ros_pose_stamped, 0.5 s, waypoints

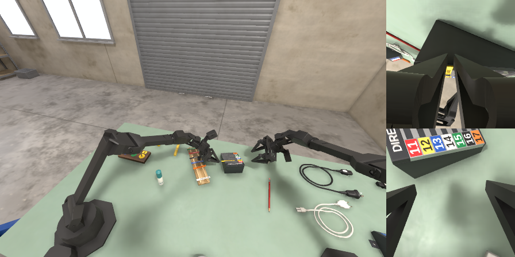R 491 -196 81, 4 58 -82, 99 -10 -2, 66. L 446 -17 59, -4 -80 -60, 91 22 -35, 6. Camera -76 16 680, 77 15 -63, 19 -98 0
right_pose: {position: {x: 0.4906, y: -0.1964, z: 0.0814}, orientation: {x: -0.708, y: -0.637, z: -0.219, w: 0.211}}
right_gripper: {position: 0.0660}
left_pose: {position: {x: 0.4457, y: -0.0168, z: 0.0587}, orientation: {x: 0.492, y: 0.748, z: -0.385, w: 0.224}}
left_gripper: {position: 0.0060}

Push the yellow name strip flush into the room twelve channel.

right_pose: {position: {x: 0.4906, y: -0.1964, z: 0.0814}, orientation: {x: -0.708, y: -0.637, z: -0.220, w: 0.211}}
left_pose: {position: {x: 0.4471, y: -0.0192, z: 0.0597}, orientation: {x: 0.493, y: 0.747, z: -0.385, w: 0.226}}
left_gripper: {position: 0.0000}
